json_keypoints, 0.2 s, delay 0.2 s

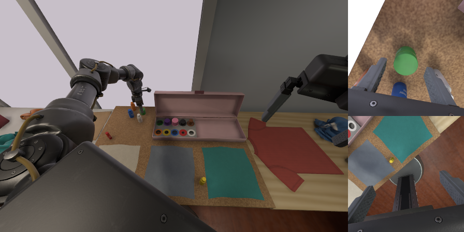R 371 -109 1280, 0 0 -100, 0 -100 0, 110. L 553 577 861, 0 0 -100, -66 -75 0, 65. Base. Head 30 47. Camera 120 40 1463, 59 34 -73, 50 -87 0
{"right": {"points": [371.3, -108.8, 1399.5, 371.3, -43.7, 1279.6, 371.4, -173.7, 1279.4]}, "left": {"points": [553.7, 577.1, 980.7, 525.3, 545.0, 860.9, 581.4, 608.9, 860.6]}, "base": [0.0, 0.0, 0.000], "head": [0.525, 0.819]}

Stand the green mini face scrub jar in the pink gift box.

{"right": {"points": [370.9, -109.1, 1399.6, 370.9, -43.9, 1279.7, 371.0, -173.9, 1279.5]}, "left": {"points": [553.9, 576.2, 960.4, 526.0, 544.5, 840.3, 582.0, 608.5, 840.5]}, "head": [0.524, 0.821]}
